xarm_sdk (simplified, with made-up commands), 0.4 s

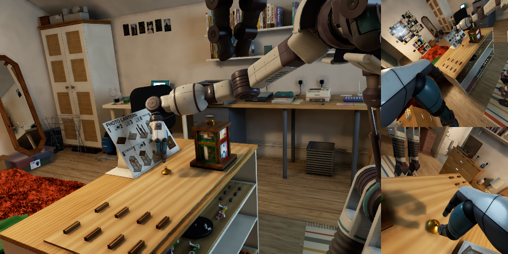R 663 -495 92, -1 1 -100, -18 98 1, 13, tips 22 34 153, 23 82 155, 9 54 93. L 247 454 572, 0 1 -100, -71 70 0, 119, tips 22 14 152, 30 -130 154, 6 -130 154. Base. Camera 294 758 568, 17 -95 -25, -98 -16 -8
right.set_servo_cartesian([662.9, -495.2, 92.2, 179.6, -0.3, -169.5])
right.set_gripper_position(96)
right.move_thumb(21.8, 34.2, 153.2)
right.move_index(23.2, 82.0, 154.7)
right.move_middle(8.6, 54.3, 92.8)
left.set_servo_cartesian([247.4, 454.0, 571.7, 179.8, 0.2, -134.7])
left.set_gripper_position(850)
left.move_thumb(21.5, 13.7, 151.9)
left.move_index(29.9, -129.6, 153.6)
left.move_middle(5.8, -130.2, 154.5)
base.move(0.0, 0.0, 0.0)

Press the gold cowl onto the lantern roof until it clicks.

right.set_servo_cartesian([662.3, -496.4, 89.5, 179.9, 0.0, -169.5])
right.set_gripper_position(102)
right.move_thumb(21.6, 34.0, 153.3)
right.move_index(23.1, 82.5, 154.6)
right.move_middle(8.6, 54.1, 93.0)
left.set_servo_cartesian([247.0, 454.1, 571.9, 179.8, 0.2, -134.7])
